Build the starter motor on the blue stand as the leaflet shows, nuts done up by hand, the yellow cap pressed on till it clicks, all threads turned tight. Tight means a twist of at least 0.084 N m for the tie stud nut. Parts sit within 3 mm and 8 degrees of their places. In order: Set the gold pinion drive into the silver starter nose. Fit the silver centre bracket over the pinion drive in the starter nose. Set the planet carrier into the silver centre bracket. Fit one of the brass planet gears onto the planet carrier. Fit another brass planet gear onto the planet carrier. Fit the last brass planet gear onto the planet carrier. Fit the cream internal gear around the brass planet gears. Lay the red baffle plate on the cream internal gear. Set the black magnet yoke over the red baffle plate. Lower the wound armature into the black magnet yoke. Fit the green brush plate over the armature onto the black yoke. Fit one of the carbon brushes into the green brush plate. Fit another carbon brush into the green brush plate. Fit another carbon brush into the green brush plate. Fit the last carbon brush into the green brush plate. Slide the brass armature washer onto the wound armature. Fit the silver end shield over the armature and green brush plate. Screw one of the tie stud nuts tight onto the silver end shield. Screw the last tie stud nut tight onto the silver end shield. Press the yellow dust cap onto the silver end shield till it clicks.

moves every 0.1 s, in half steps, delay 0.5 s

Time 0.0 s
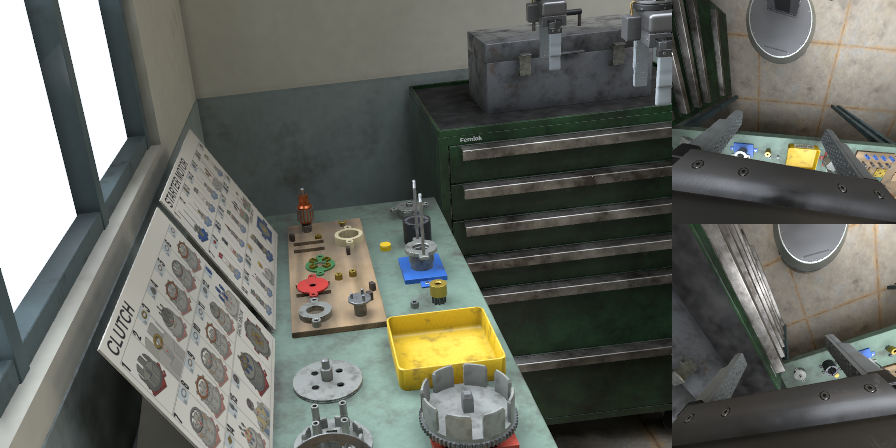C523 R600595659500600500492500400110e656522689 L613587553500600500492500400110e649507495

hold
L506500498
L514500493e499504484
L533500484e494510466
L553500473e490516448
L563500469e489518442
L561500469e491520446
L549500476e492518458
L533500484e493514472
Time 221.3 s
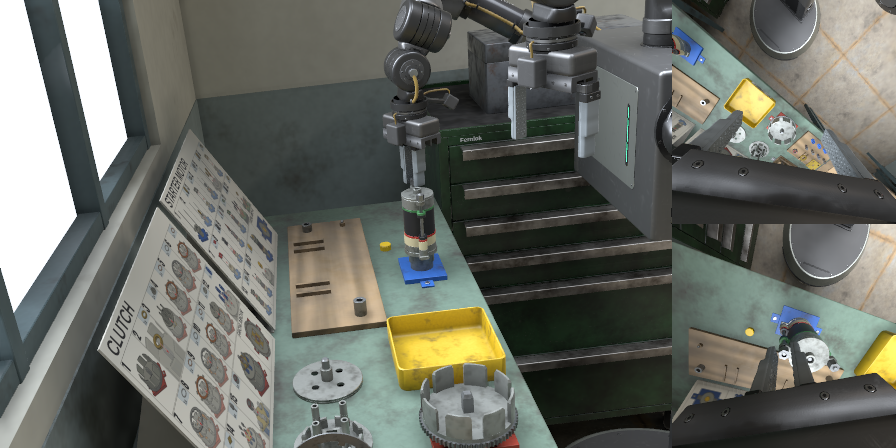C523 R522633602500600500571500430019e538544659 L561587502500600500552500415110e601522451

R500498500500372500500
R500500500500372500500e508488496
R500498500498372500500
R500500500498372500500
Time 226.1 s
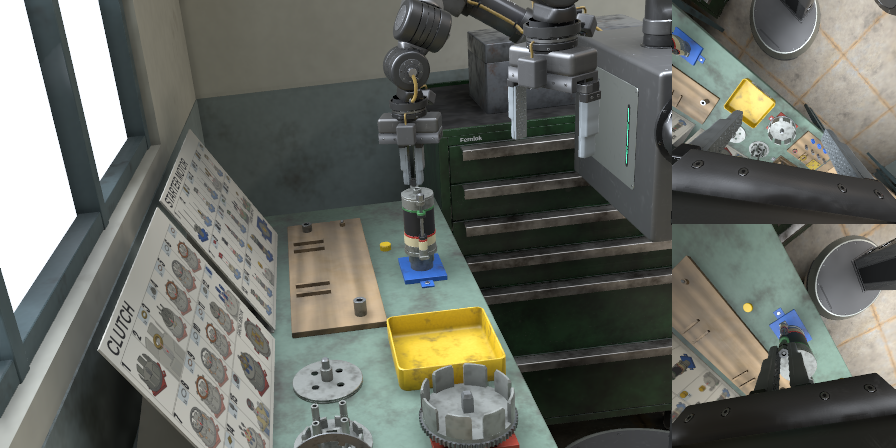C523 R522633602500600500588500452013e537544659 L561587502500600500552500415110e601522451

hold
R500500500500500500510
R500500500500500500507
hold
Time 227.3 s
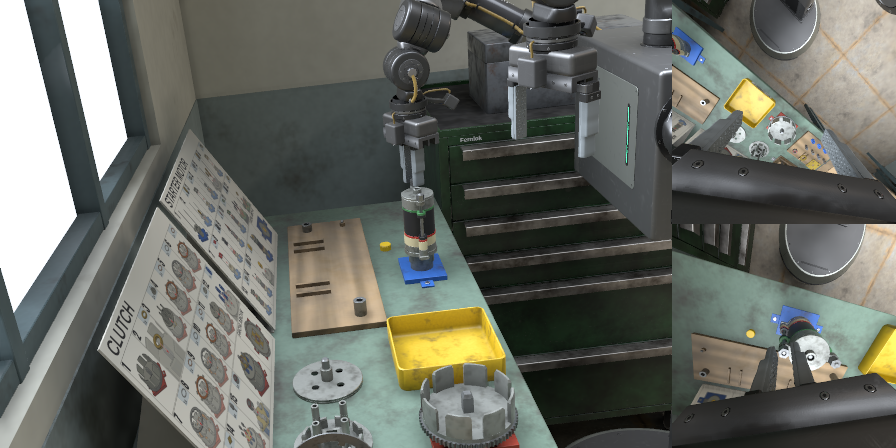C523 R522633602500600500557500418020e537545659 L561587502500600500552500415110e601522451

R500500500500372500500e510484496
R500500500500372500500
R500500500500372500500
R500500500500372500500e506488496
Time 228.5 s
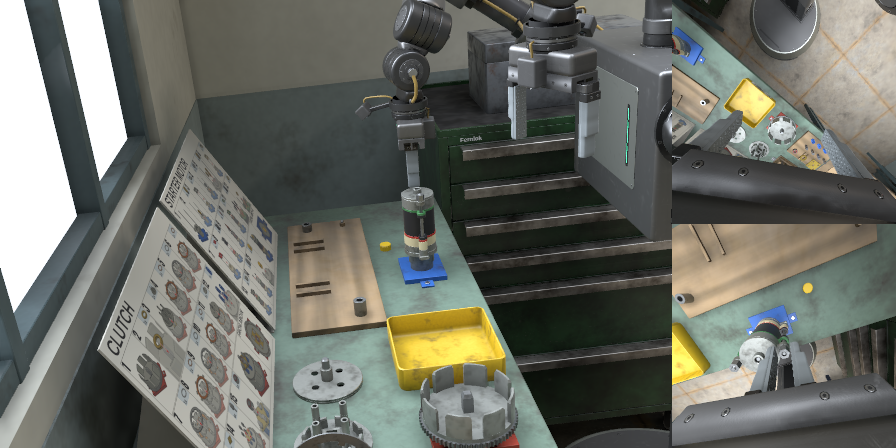C523 R522633602500600500484500599020e541538656 L561587502500600500552500415110e601522451

R500500500500372500500
R500500500500372500500
R500500500498372500500e510486494
R500500500498372500500
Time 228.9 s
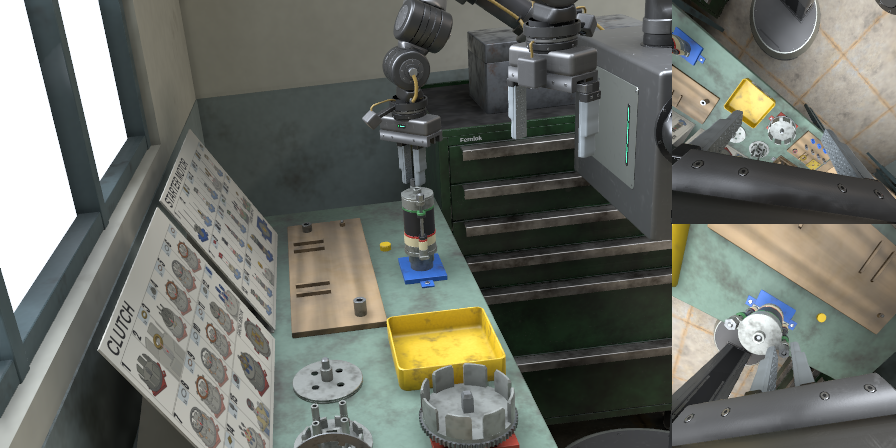C523 R522633602500600500414500551020e543535655 L561587502500600500552500415110e601522451

R500500500500372500500
R500498500500398500489
R500498500500444500500
hold
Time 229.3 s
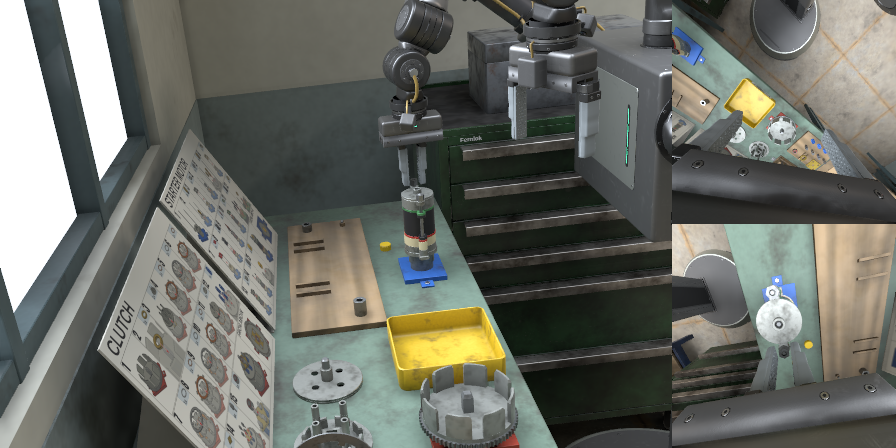C523 R522633602500600500406500467020e544533654 L561587502500600500552500415110e601522451

hold
R500500500500526500500
R500500500500574500495e496504504
R500500500500612500500
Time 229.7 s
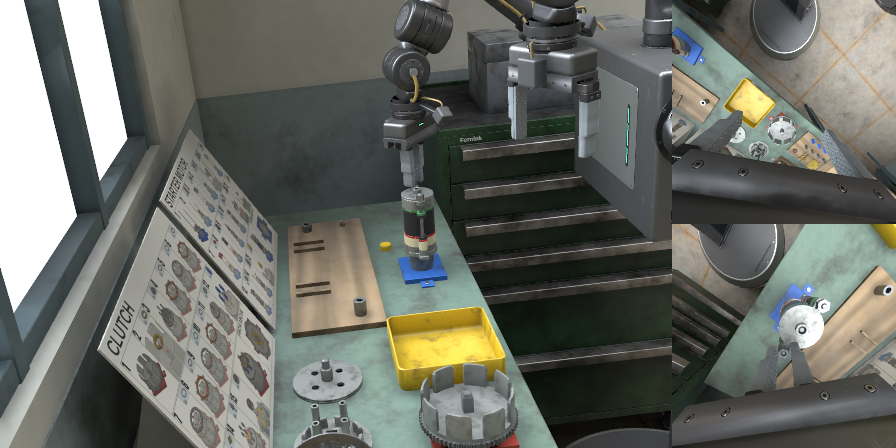C523 R522633602500600500447500415013e546531653 L561587502500600500552500415110e601522451

R500500500500626500500
R500500500500626500500e492510508
R500500500500628500500
R500500500500628500500
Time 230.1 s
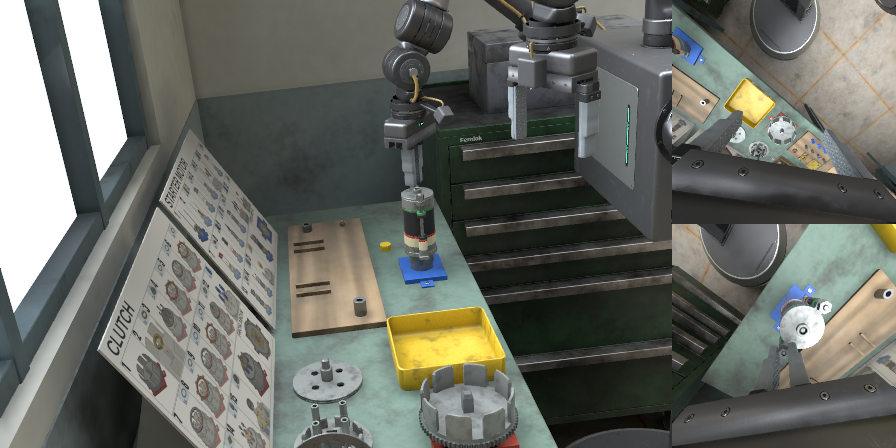C523 R522633602500600500439500421013e546532653 L561587502500600500552500415110e601522451

R500500500500628500500e492512506
R500500500500628500500
R500500500500628500500
R500500500500630500500e494512506
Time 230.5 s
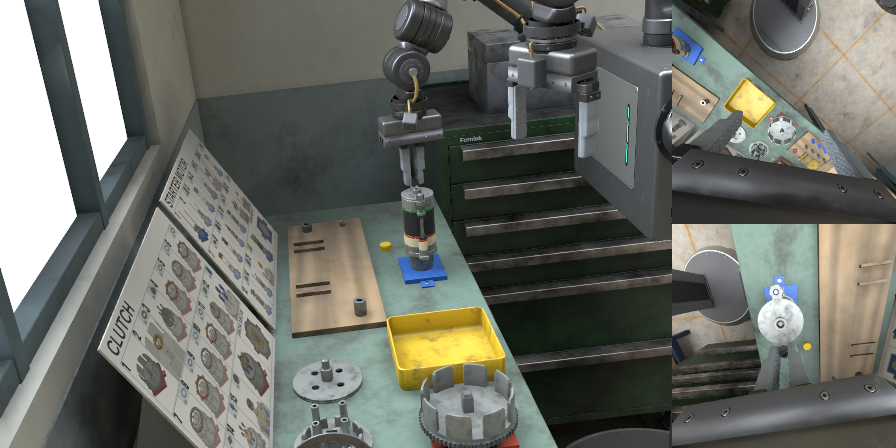C523 R522633602500600500400500493012e544533654 L561587502500600500552500415110e601522451

R500500500500630500500
R500500500500628500500
R500500500500628498500e492510504
R500500500500628498500
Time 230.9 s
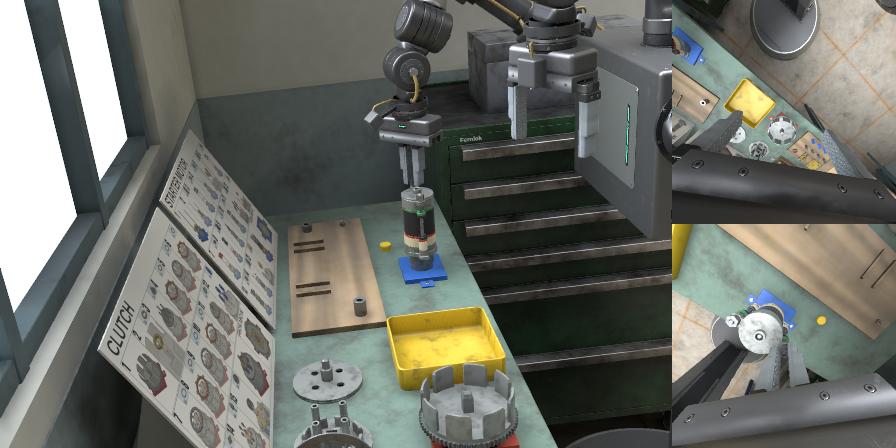C523 R522633602500600500439500579012e542537656 L561587502500600500552500415110e601522451

R500500500500628500500
R500500500500628500500e494512504
R500500500500628500500
R500500500500628500500
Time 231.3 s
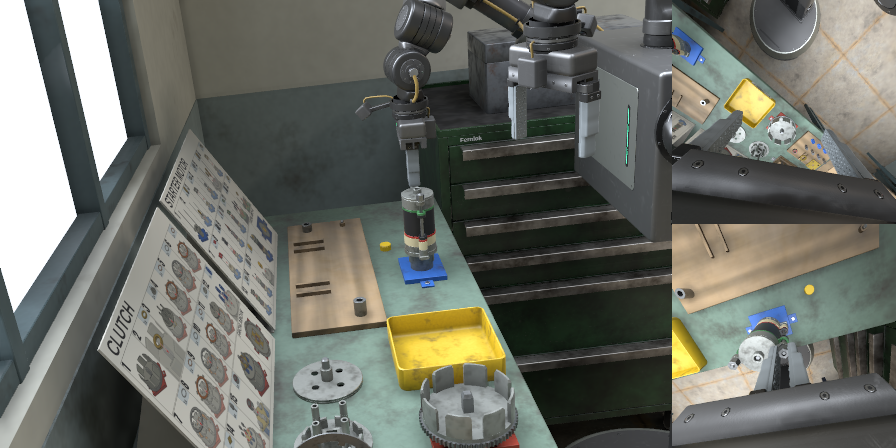C523 R522633602500600500522500598013e541539657 L561587502500600500552500415110e601522451

R500500500500630500500e492510504
R500500500500630500500
R500500500500628500500
R500500500500628498500e496510504
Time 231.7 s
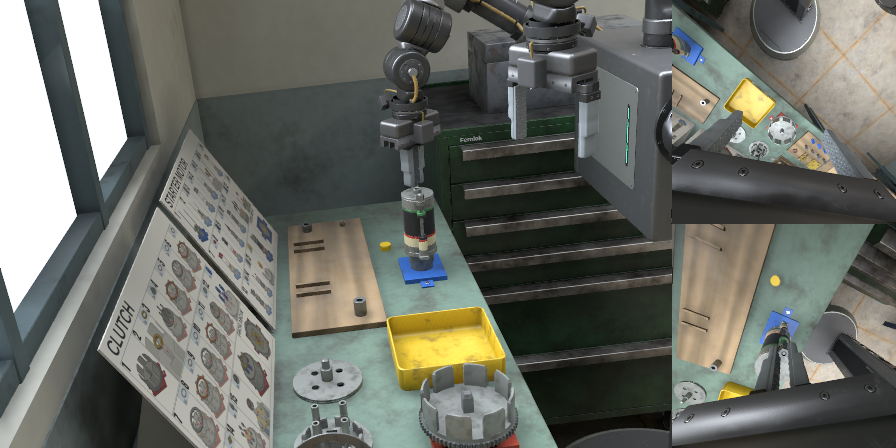C523 R522633602500600500589500546012e539541658 L561587502500600500552500415110e601522451

R500500500500628498500
R500500500500602500500
R500500500500556500500
hold
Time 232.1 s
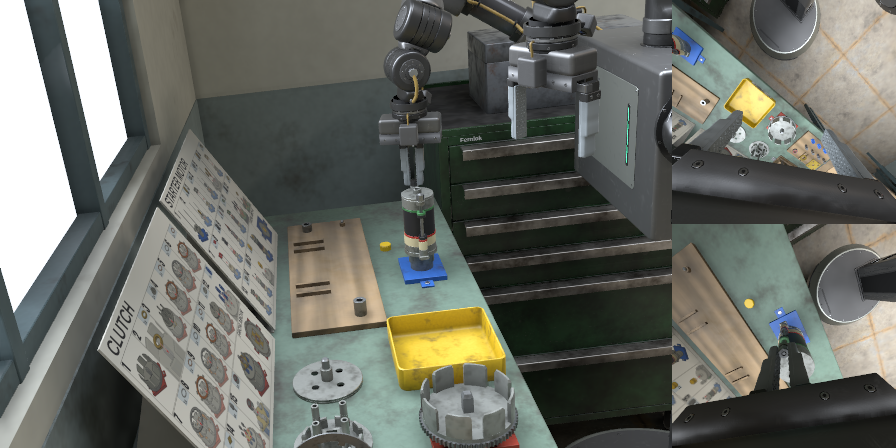C523 R522633602500600500592500461012e538544659 L561587502500600500552500415110e601522451

hold
hold
R500500500500500500510
R500500500500500500507
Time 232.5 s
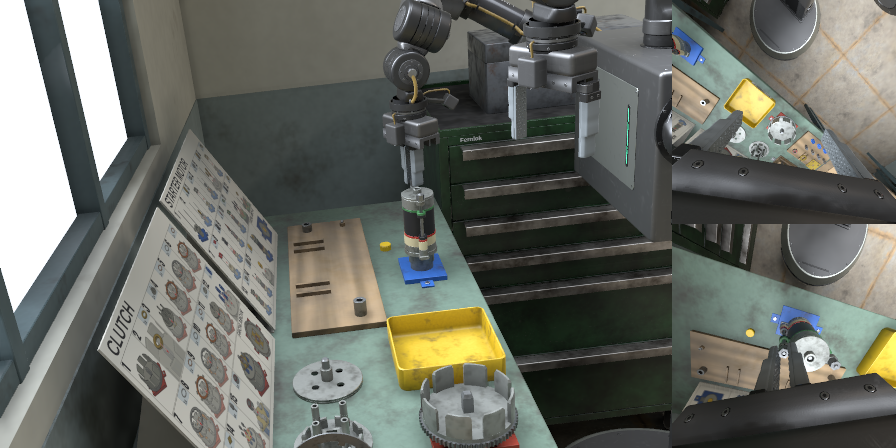C523 R522633602500600500548500412012e537545659 L561587502500600500552500415110e601522451

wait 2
R500500500500474500500
R502500500500428500500e506488498
R502500500500390500500
R500500500500374500500
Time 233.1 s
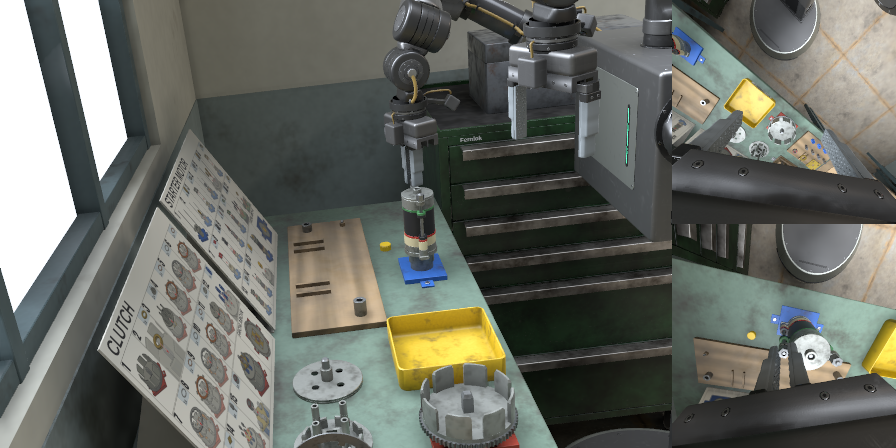C523 R522633602500600500547500412020e537546659 L561587502500600500552500415110e601522451

R500500500500370500500e506488498
R500500500498372500500
R500500500500372500500
R500500502500372502500e508486496
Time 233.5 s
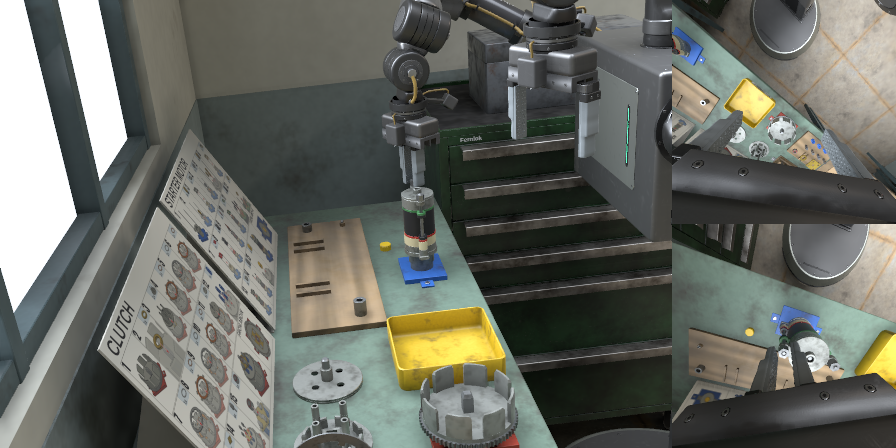C523 R522633602500600500571500430019e537544659 L561587502500600500552500415110e601522451

R500498500500372502500
R500498500500372500500
R500500500500372500500e508488496
R500500500500370500500
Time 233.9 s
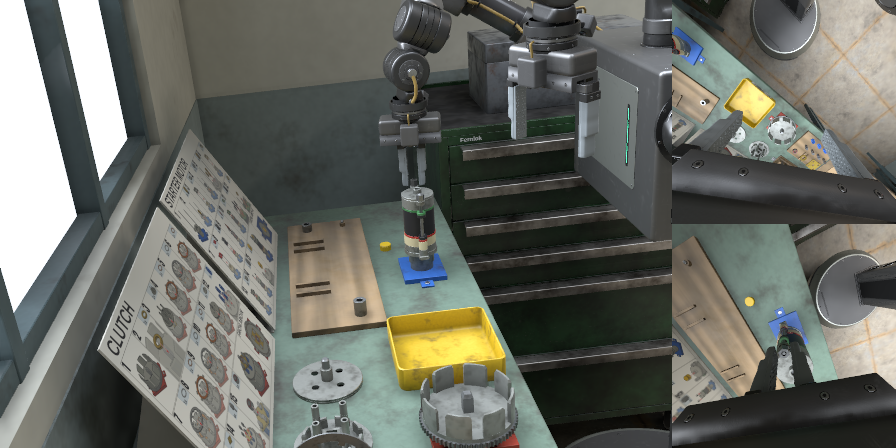C523 R522633602500600500600500509019e538542658 L561587502500600500552500415110e601522451

R502500500500372500500
R502500500500372500500e510486494
R500500502500372500500
R500500500500370500500
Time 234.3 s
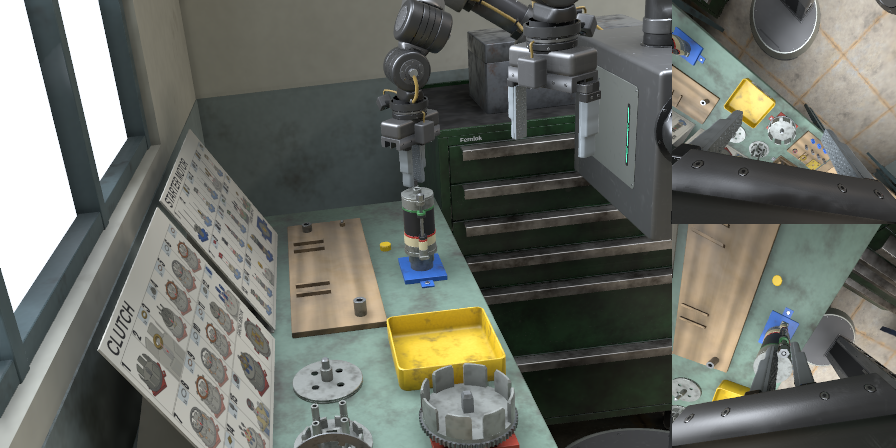C523 R522633602500600500557500582019e540540657 L561587502500600500552500415110e601522451

R500498500500372500500e508488494
R500498500498372500500
R500500500498372500500e510486494
R500500500500374500500
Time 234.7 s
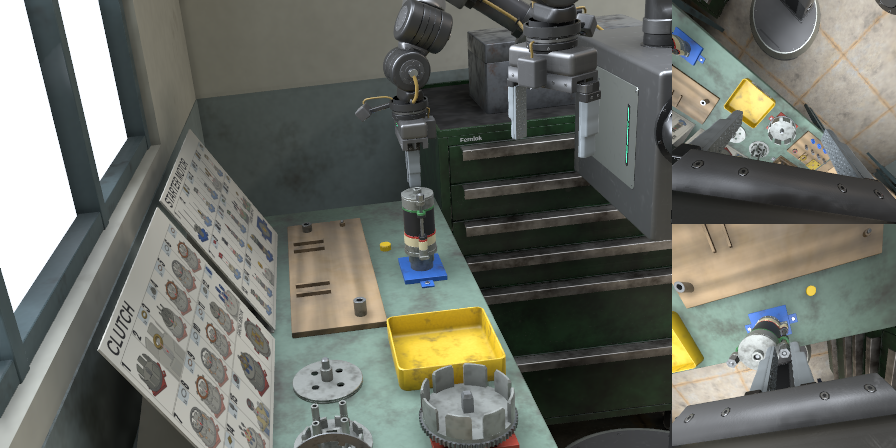C523 R522633602500600500474500596019e542537656 L561587502500600500552500415110e601522451

R500500500500372502500
R500500500500370500500
R500500500500372500500e510486492
R500500500500372500500
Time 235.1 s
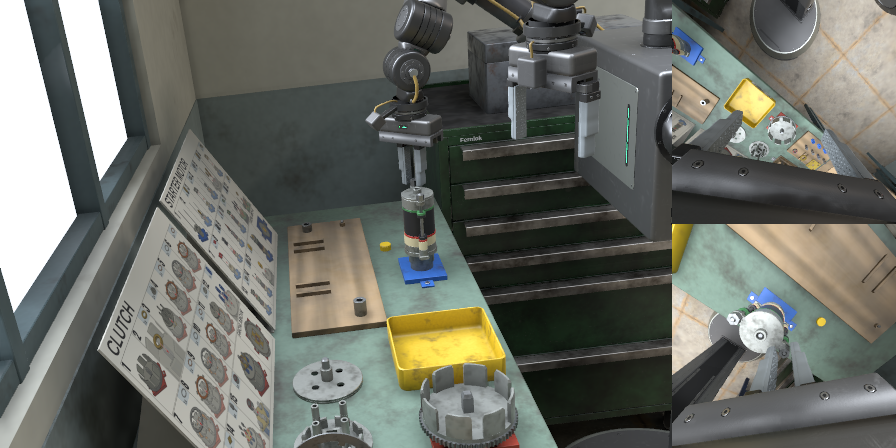C523 R522633602500600500409500541019e543535655 L561587502500600500552500415110e601522451

R500498500500398500489
R500500500500444500500
hold
hold
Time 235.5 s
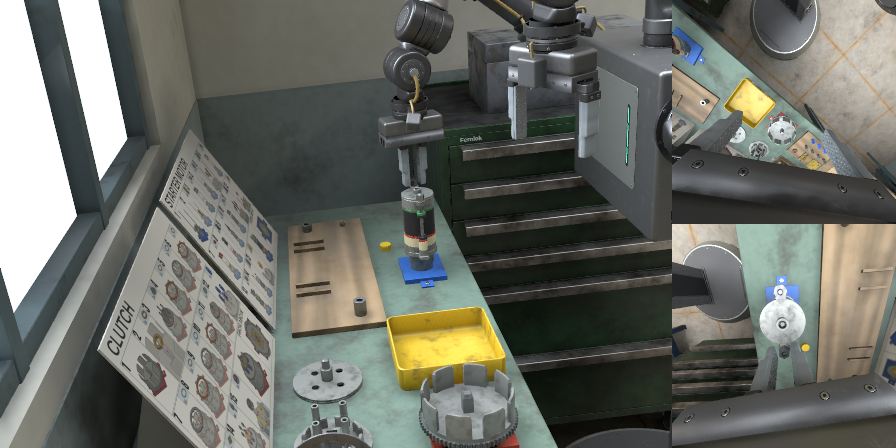C523 R522633602500600500410500457019e545533653 L561587502500600500552500415110e601522451

R500500500500528500500
R500500500500574500495e498504504
R500500500500610500500
R500500500500624500500
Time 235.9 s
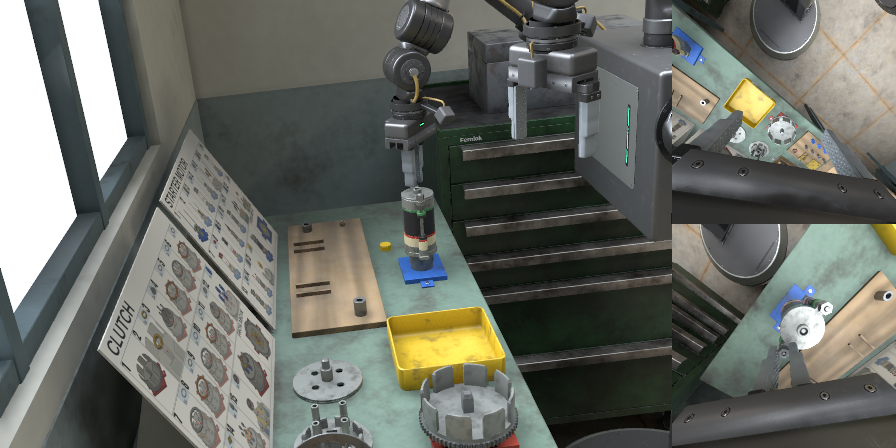C523 R522633602500600500448500415013e545531652 L561587502500600500552500415110e601522451

R500500500500628500500e490512510
R500500500500628500500
R500500500500630500500e492510508
R500500500500628500500
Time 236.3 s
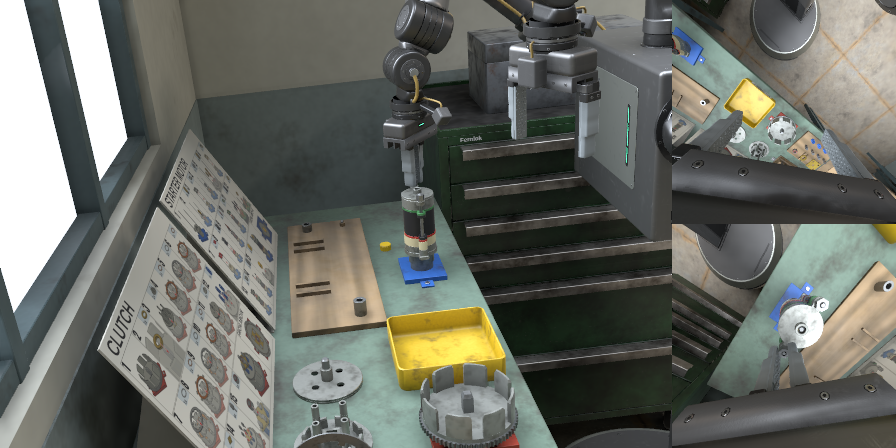C523 R522633602500600500424500435013e545532653 L561587502500600500552500415110e601522451

R500500500500628500500e494510508
R500500500500628500500
R500500500500628500500
R500500500500628500500e492510506
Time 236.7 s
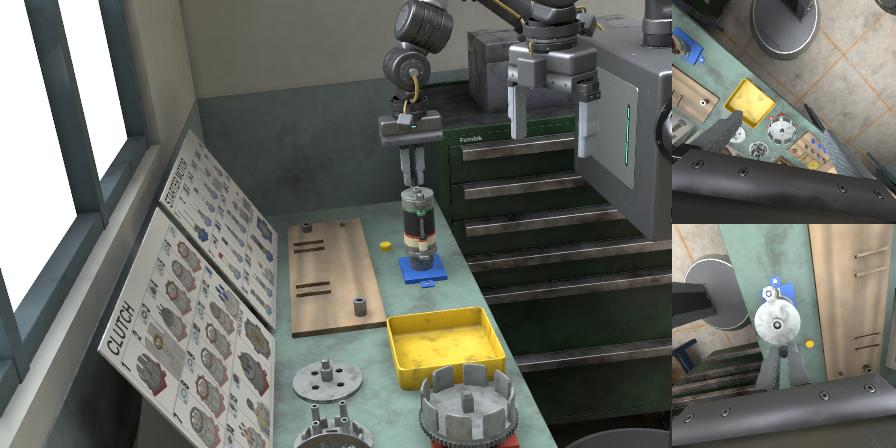C523 R522633602500600500401500515013e543535655 L561587502500600500552500415110e601522451

R500500500500628500500
R502500500500628500500
R502500500500628500500e494510506
R502500500500628500500
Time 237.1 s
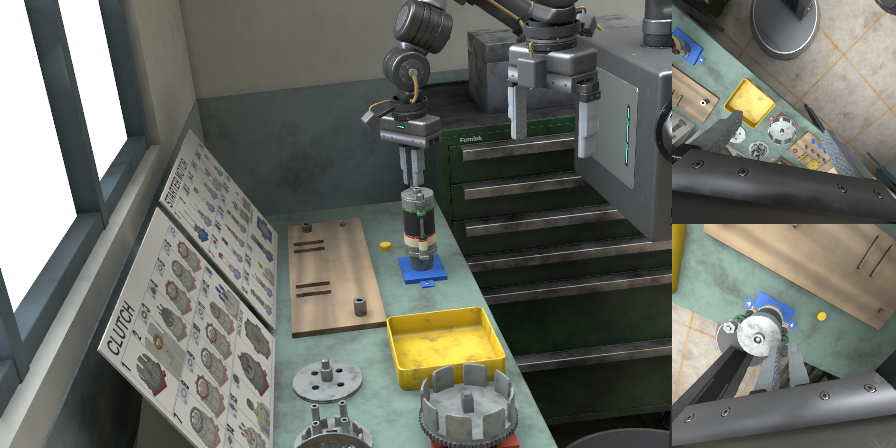C523 R522633602500600500448500586013e541538656 L561587502500600500552500415110e601522451

R502500500500628500500
R500500500500628500500e494512504
R500500500500630500500
R500500500500628500500
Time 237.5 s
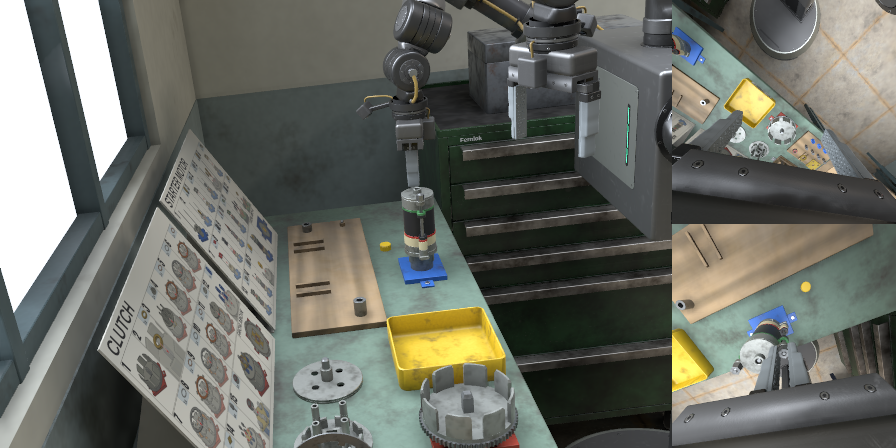C523 R522633602500600500532500595013e540540657 L561587502500600500552500415110e601522451

R500500500500628500500e494508504
R500502500498630500500
R500502500498628500500
R500500500500628500500e494512504
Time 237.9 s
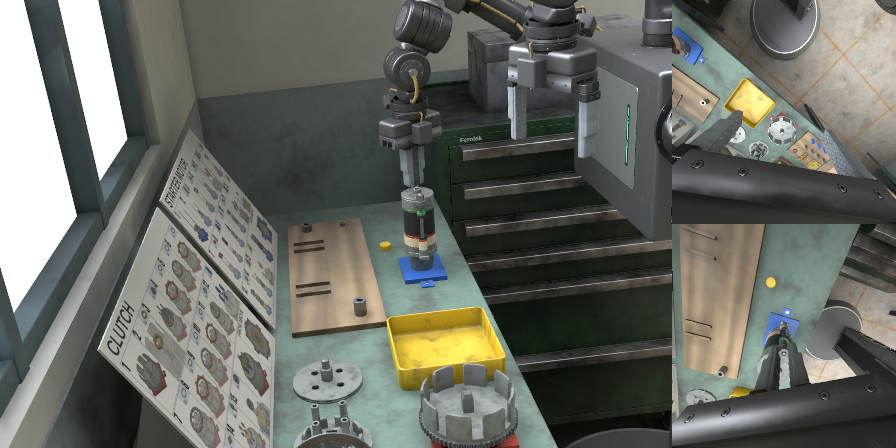C523 R522633602500600500593500536013e539542658 L561587502500600500552500415110e601522451

R500500500500602498500
R500500500500556498500
hold
hold
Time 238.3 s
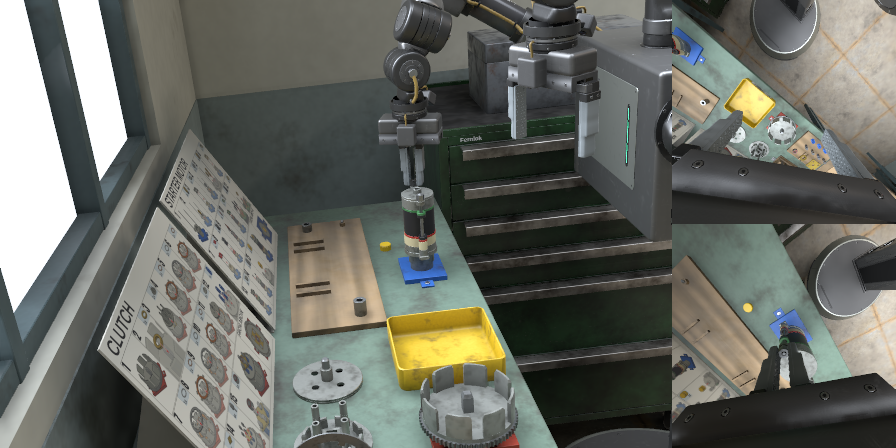C523 R522633602499600500587500451013e537544659 L561587502500600500552500415110e601522451

hold
R500500500500500500510
R500500500500500500507
hold
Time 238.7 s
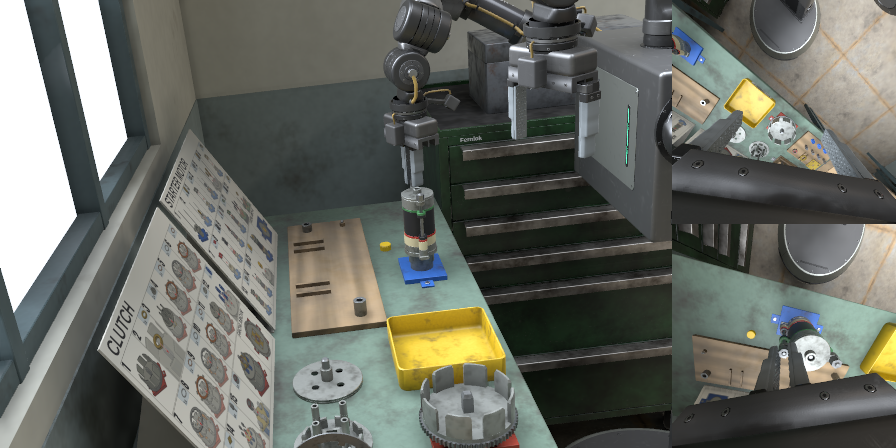C523 R522633602500600500548500412013e537546659 L561587502500600500552500415110e601522451

hold
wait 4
R500500500500474500500
R500500500500428500500e504490498
R500500500500390500500
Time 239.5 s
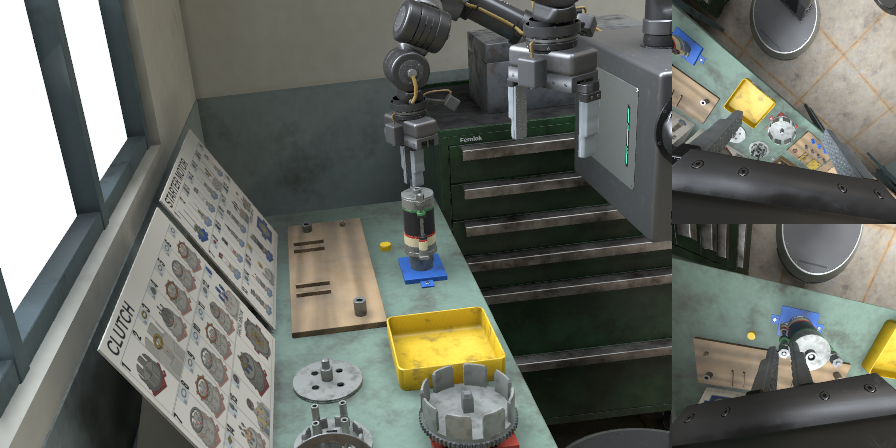C523 R522633602500600500547500412020e537546659 L561587502500600500552500415110e601522451

R502500500500376500500
R502500500500372500500e508488498
R500500500498372500500
R500500500498372500500e510484496
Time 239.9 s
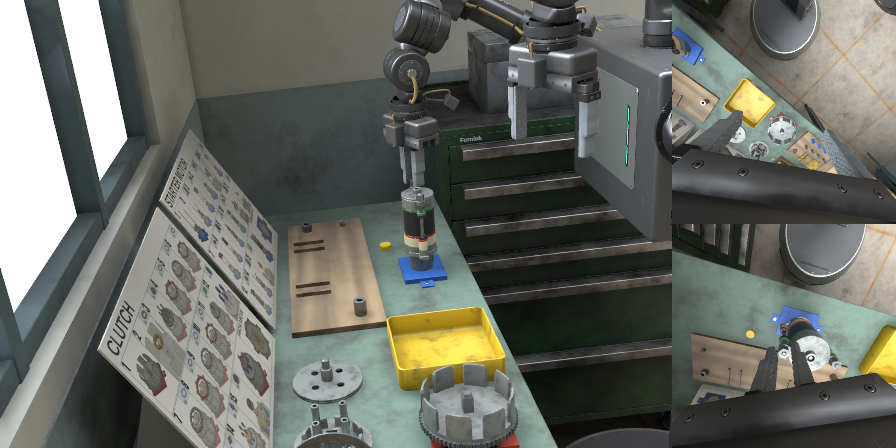C523 R522633602500600500564500423020e537545659 L561587502500600500552500415110e601522451

R500500500500372502500
R500500500500372502500
R500500500500372500500
R500498500500372500500e508486496
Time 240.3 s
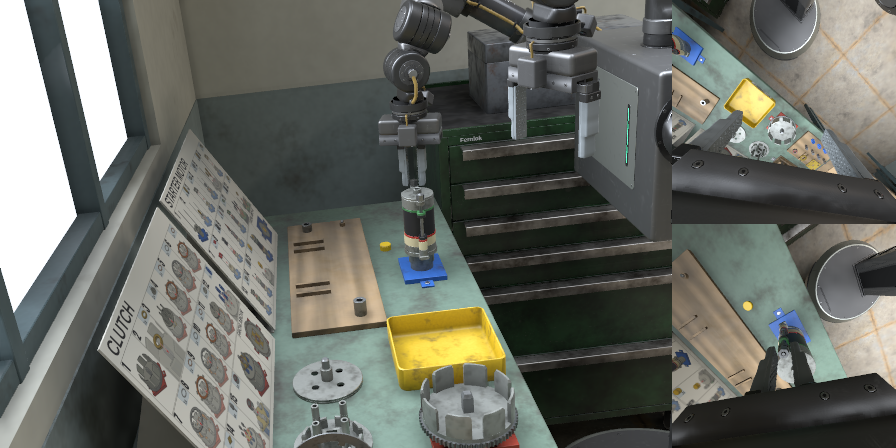C523 R522633602500600500600500499020e538543659 L561587502500600500552500415110e601522451

R500498500500370500500
R500500502500370500500
R500500500500372500500e508488494
R500500500500372502500
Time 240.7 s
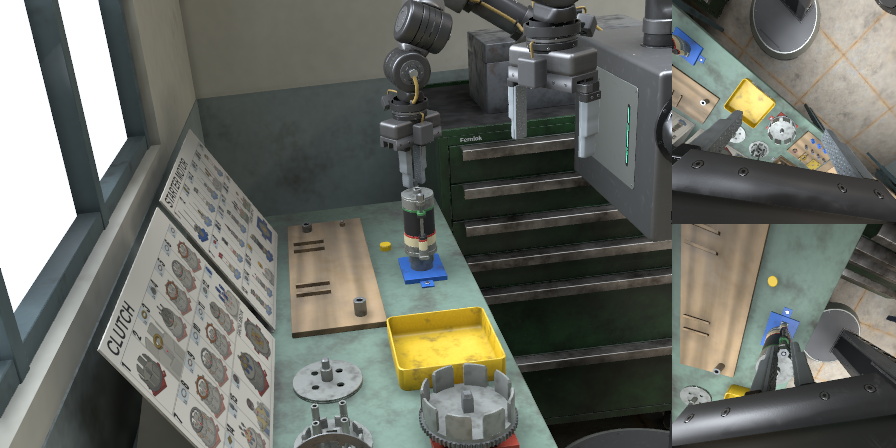C523 R522633602500600500566500575020e539541658 L561587502500600500552500415110e601522451

R500500500500372502500e512484493
R502500500500372500500
R500498500500370500500
R500498500500372500500e508486494
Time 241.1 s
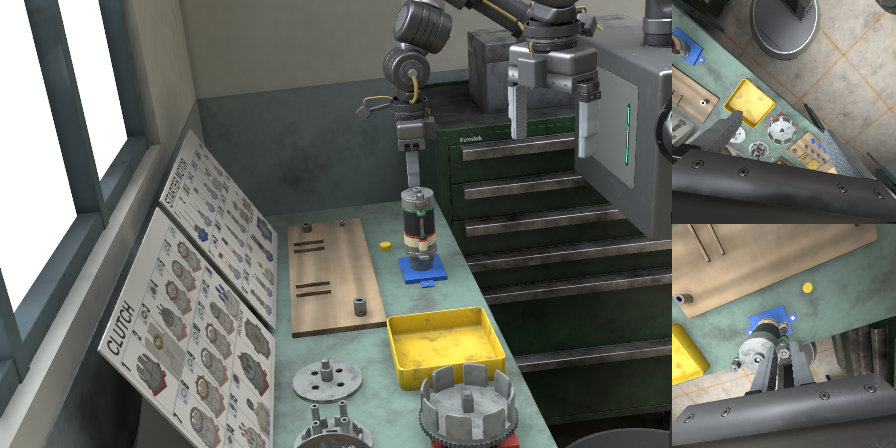C523 R522633602500600500484500599020e541538657 L561587502500600500552500415110e601522451

R500500502500372500500
R500500500500372500500
R500500500500370500500e510488492
R500500500500372500500
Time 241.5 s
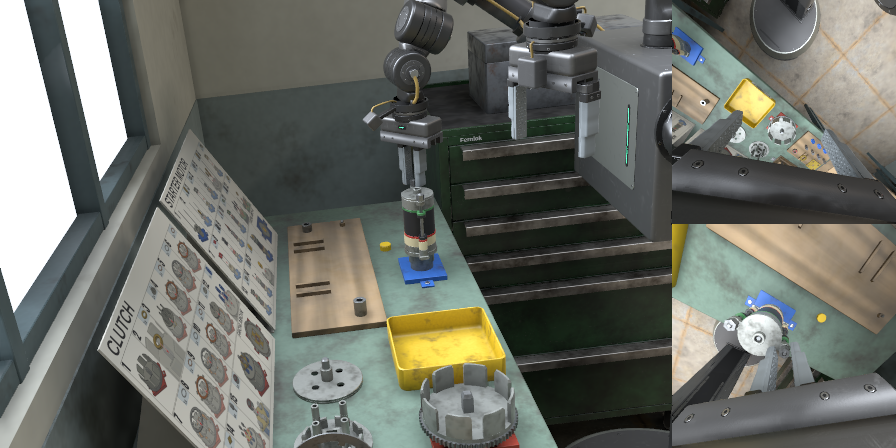C523 R522633602500600500414500551020e543536655 L561587502500600500552500415110e601522451

R500500500500372500500
R500500500500398500489e508490494
R500500500500444500500
hold
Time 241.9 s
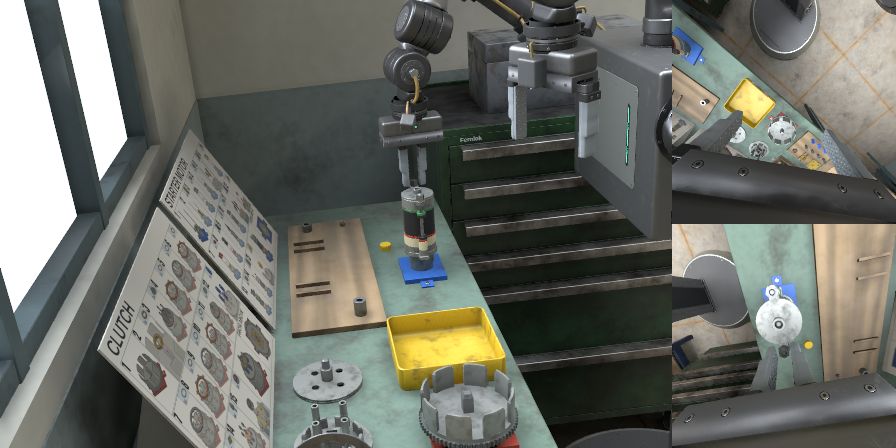C523 R522633602500600500405500468020e544533654 L561587502500600500552500415110e601522451

hold
R500500500500526500500
R500500500500572500495
R500500500500612500500e492510508
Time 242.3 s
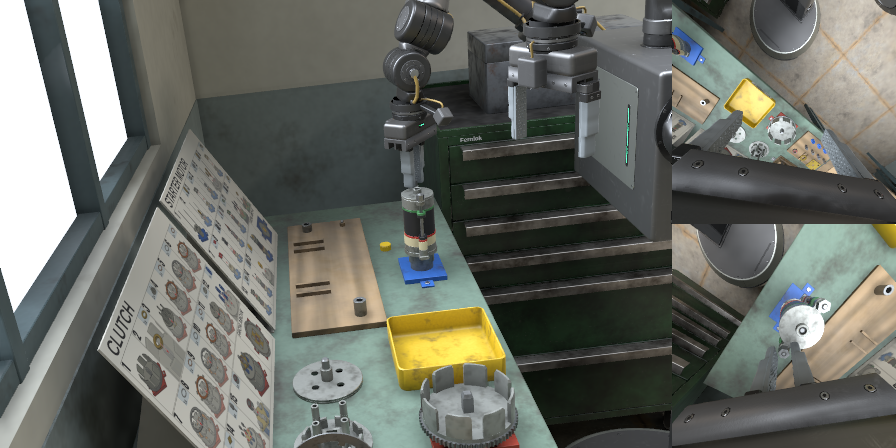C523 R522633602500600500447500415013e546531652 L561587502500600500552500415110e601522451

R500500500500626500500
R500500500500628500500
R500500500498628500500e492510508
R500500500498628500500
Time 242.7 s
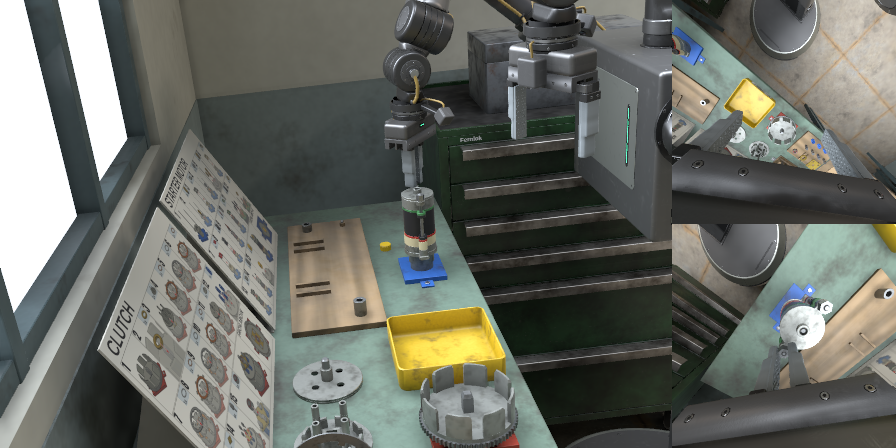C523 R522633602500600500432500427013e545532653 L561587502500600500552500415110e601522451

R500500500500630500500
R500500500500628498500
R500500500500628500500e494510506
R500500500500628500500
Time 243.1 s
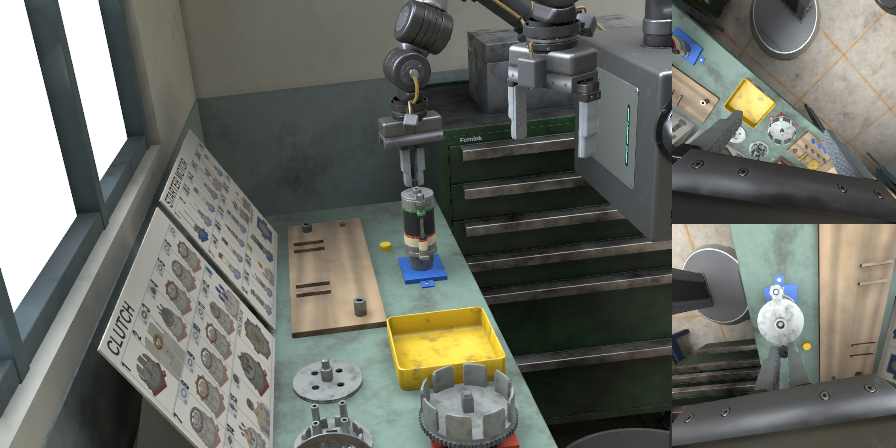C523 R522633602500600500400500504013e543534654 L561587502500600500552500415110e601522451

R500500500500628500500
R500500500500628500500e494510506
R500500500500628500500
R500500500500630500500
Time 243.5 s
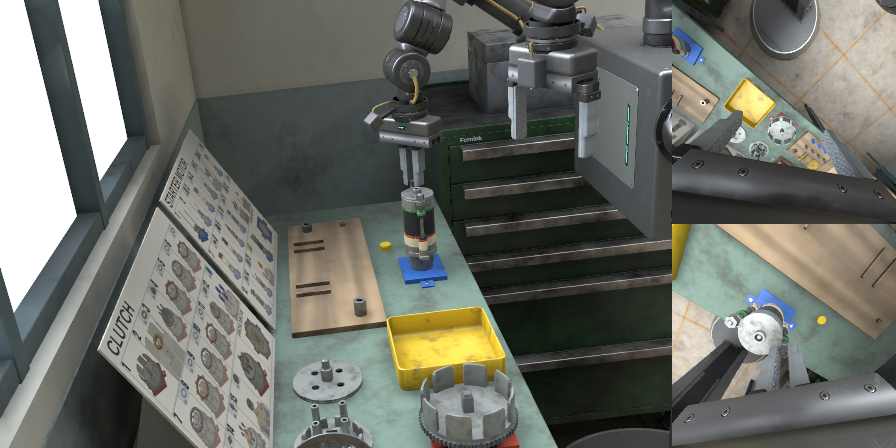C523 R522633602500600500439500579013e542537656 L561587502500600500552500415110e601522451

R500500500500630500500e494510504
R500500500500628500500
R500500500500628500500
R500500500500628498500e492512506
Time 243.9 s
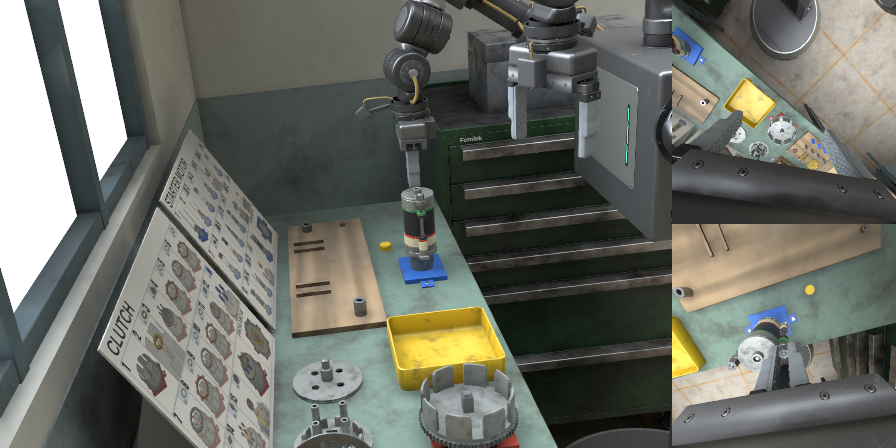C523 R522633602500600500521500598012e540539657 L561587502500600500552500415110e601522451

R500500500500630500500
R500500500500630500500
R500500500500630500500e494510504
R500500500500628500500
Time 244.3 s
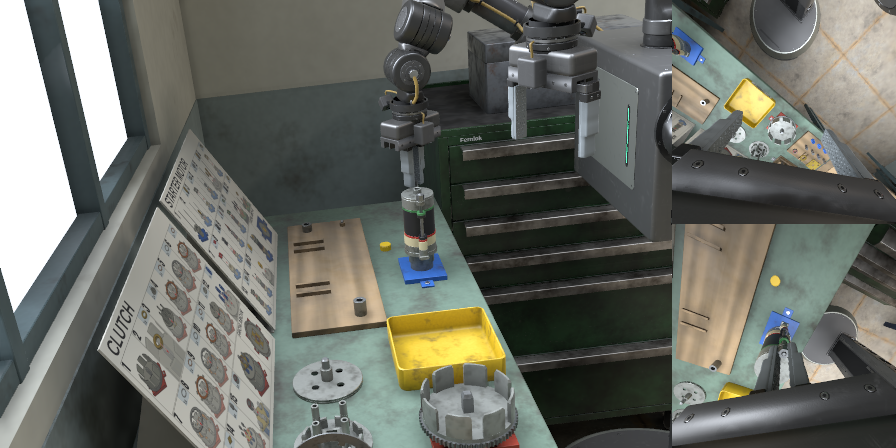C523 R522633602500600500589500546012e539542658 L561587502500600500552500415110e601522451

R500500500500626500500
R500500500500602500500e496508504
R500500500498556500500
hold
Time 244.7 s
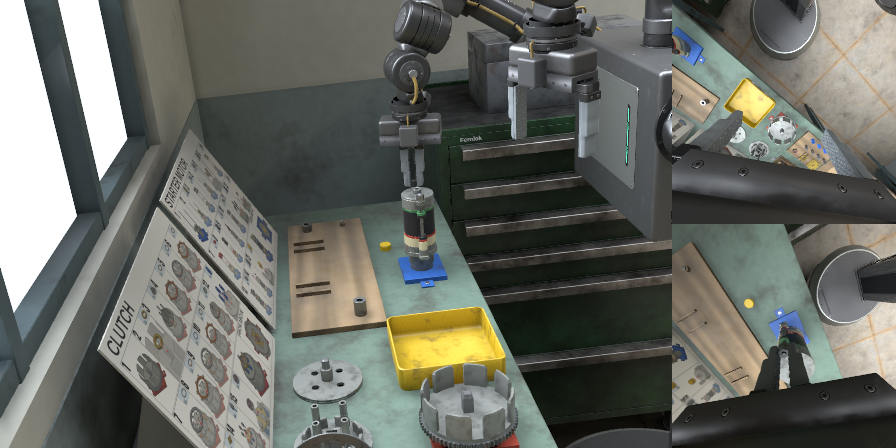C523 R522633602500600500592500461012e537544659 L561587502500600500552500415110e601522451

R500500500500502500500
hold
hold
R500500500500500500510
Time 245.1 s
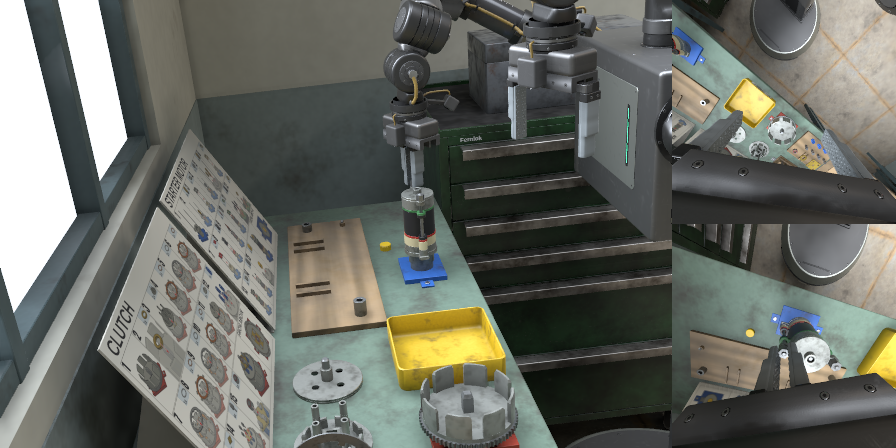C523 R522633602500600500548500412013e537545659 L561587502500600500552500415110e601522451

R500500500500500500507
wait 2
R502500500500492500500
R502500500500452500500
R500498500500406500500
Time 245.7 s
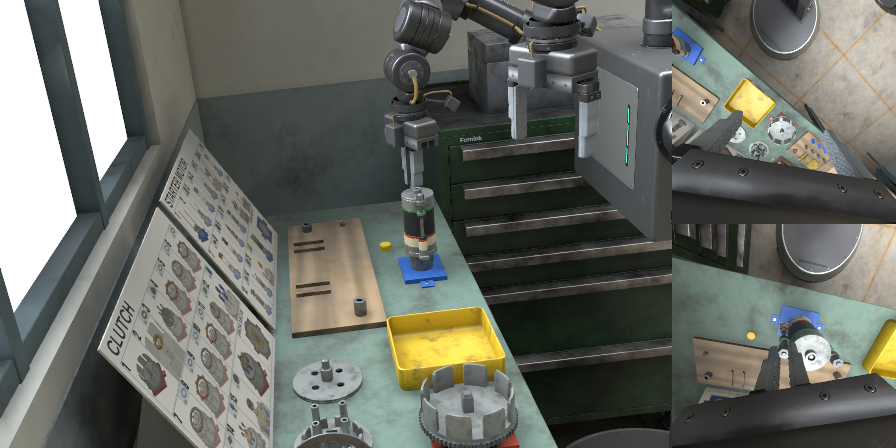C523 R522633602500600500547500412016e537545659 L561587502500600500552500415110e601522451

R500498500500380500500e508486496
R500500500500372500500
R500500500500370500500
R500500500500372500500e506488496
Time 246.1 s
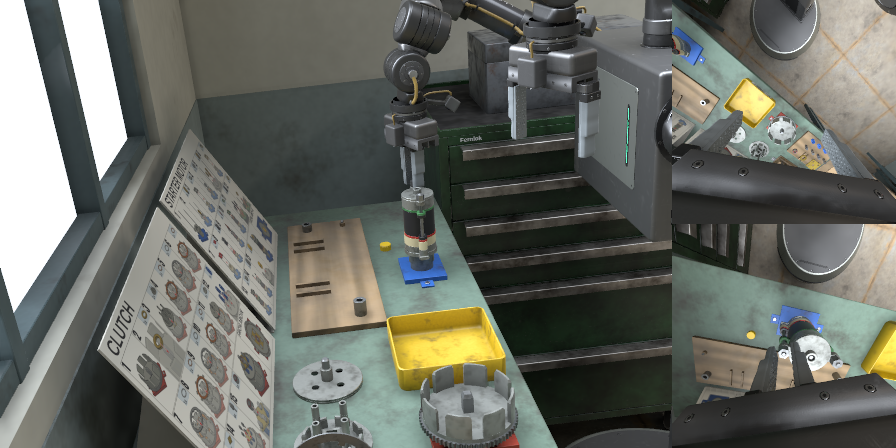C523 R522633602500600500557500418019e537545659 L561587502500600500552500415110e601522451

R500500500500374500500
R500500500500372502500
R500500500500372500500e508486496
R500500502500372500500
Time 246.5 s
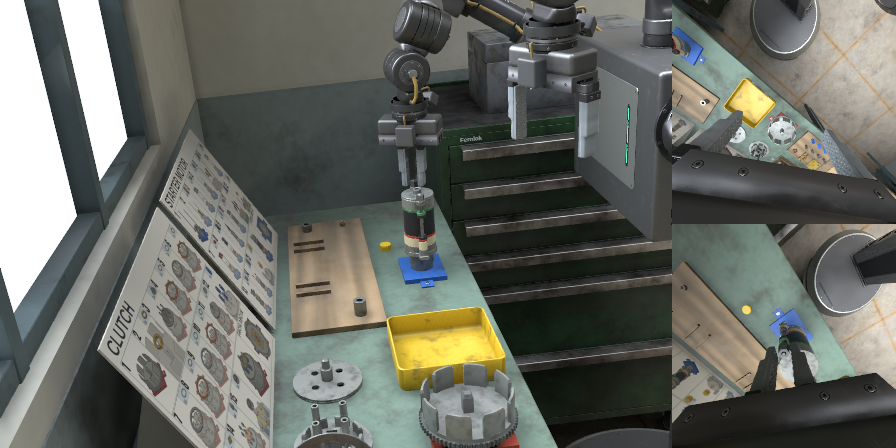C523 R522633602500600500599500488019e538543659 L561587502500600500552500415110e601522451

R500498500500372500500
R502500500500372500500e510486496
R500500500500372500500
R500500500500372500500
